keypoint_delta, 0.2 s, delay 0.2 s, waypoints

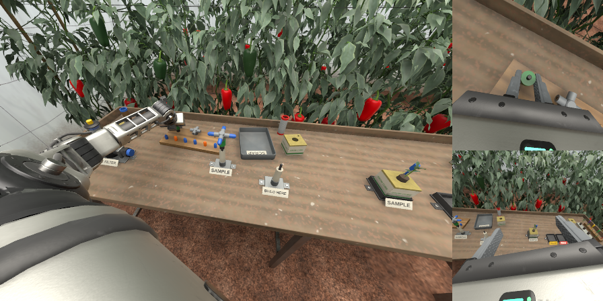R 381 -1 -21, 30 29 91, 92 -35 -19, 110. L -249 441 638, -7 77 64, 99 0 11, 26. Base. Head 32 44. Camera 490, 0 69 72, 100 0 0

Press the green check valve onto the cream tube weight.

R500500500 L501480500477500497528500503 B500500500 E497500
